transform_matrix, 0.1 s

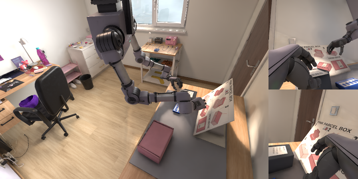R 555 -128 165, 10 53 -84, 86 37 34, 62, tips 14 8 125, 24 85 125, 5 85 125, -14 85 122, -36 86 109. L 470 130 103, 29 -82 -50, -63 23 -74, 32, tips 15 -23 124, 23 -70 125, 5 -70 125, -11 -40 66, -27 -38 59. Base. Camera 288 -827 865, -18 75 -63, 98 16 -8
right matrix: -0.493 0.864 0.101 0.555 0.761 0.371 0.532 -0.128 0.423 0.340 -0.840 0.165; gripper: 0.062; thumb: 0.014 0.008 0.125; index: 0.024 0.085 0.125; middle: 0.005 0.085 0.125; ring: -0.014 0.085 0.122; little: -0.036 0.086 0.109
left matrix: -0.720 -0.630 0.292 0.470 -0.530 0.226 -0.817 0.130 0.449 -0.743 -0.496 0.103; gripper: 0.032; thumb: 0.015 -0.023 0.124; index: 0.023 -0.070 0.125; middle: 0.005 -0.070 0.125; ring: -0.011 -0.040 0.066; little: -0.027 -0.038 0.059
base: 0.000 0.000 0.000

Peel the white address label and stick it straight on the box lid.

right matrix: -0.493 0.864 0.101 0.555 0.760 0.372 0.533 -0.128 0.423 0.340 -0.840 0.165; thumb: 0.015 0.008 0.125; little: -0.036 0.085 0.109
left matrix: -0.720 -0.631 0.290 0.486 -0.530 0.230 -0.816 0.115 0.448 -0.741 -0.500 0.091; gripper: 0.025; thumb: 0.015 -0.026 0.124; index: 0.023 -0.065 0.125; middle: 0.005 -0.066 0.125
